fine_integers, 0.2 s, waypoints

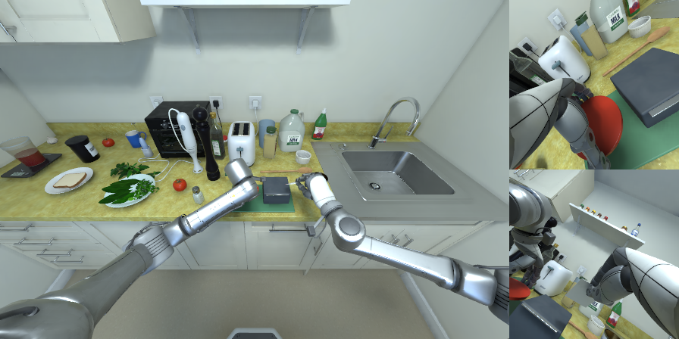R 587 -167 197, 78 25 -57, 54 17 82, 0, tips 18 44 134, 19 55 135, 7 48 68, -11 46 60. L 672 33 69, 0 -3 -100, -100 0 0, 104, tips 8 18 128, 25 -117 131, 6 -119 132, -11 -116 130. Base. Head 0 41. Camera 140 -2 657, 75 0 -66, 0 -100 0
58732,-16747,19670,14060,19297,10103,0,1758,4439,13351,1852,5451,13530,667,4824,6760,-1088,4624,6013,67164,3347,6928,22064,-22125,317,10370,793,1786,12823,2514,-11720,13121,627,-11909,13176,-1116,-11556,13017,0,0,0,15,7207

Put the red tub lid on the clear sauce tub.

58757,-16763,19659,14060,19295,10105,0,1858,6839,12351,2341,2680,12042,666,4799,6839,-1083,4539,6072,66513,3641,11029,22147,-22213,489,10370,616,1631,12844,2507,-11659,13139,631,-11899,13174,-1016,-11552,13028,-6,-13,-1,22,7205
